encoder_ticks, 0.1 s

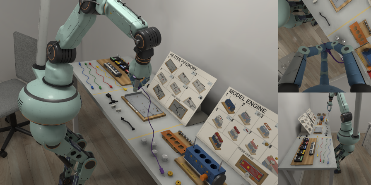R joints 77 30 74 17 91 -14, 156 -471 298, 9 32 -94, 41 -88 -25, 3, tips 0 -4 144, 11 5 146, -11 5 145. Torso joints 258. Base. Camera -364 -1293 807, 48 73 -48, 86 -50 9
2925,2389,2894,2245,3085,1890,3,0,-4,144,11,5,146,-11,5,145,258,0,0,2048

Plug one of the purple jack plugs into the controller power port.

2950,2363,2843,2269,3124,1864,0,0,1,141,-12,-1,132,11,-1,132,258,0,0,2048
